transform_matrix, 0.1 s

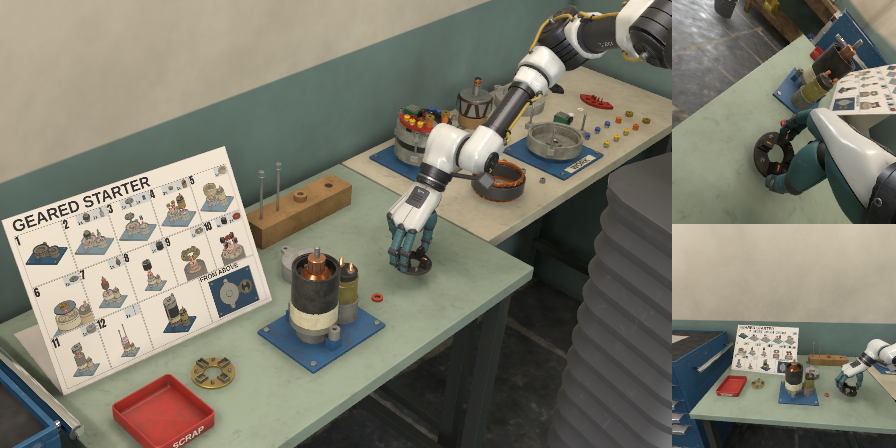R 287 -418 57, 1 0 -100, 94 35 1, 63, tips 14 8 125, 23 88 125, 7 84 125, -10 43 56, -22 42 50. Base. Camera 1203 754 1107, -44 -70 -56, -86 50 5
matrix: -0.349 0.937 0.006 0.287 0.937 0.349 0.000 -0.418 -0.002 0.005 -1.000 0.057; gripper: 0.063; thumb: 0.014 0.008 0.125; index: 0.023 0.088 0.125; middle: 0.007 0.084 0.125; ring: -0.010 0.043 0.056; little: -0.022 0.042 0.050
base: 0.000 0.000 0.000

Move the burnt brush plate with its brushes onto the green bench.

matrix: -0.344 0.939 0.005 0.278 0.939 0.344 0.000 -0.424 -0.002 0.005 -1.000 0.043; gripper: 0.048; thumb: 0.016 0.019 0.124; index: 0.022 0.080 0.125; middle: 0.008 0.080 0.125; little: -0.022 0.042 0.051
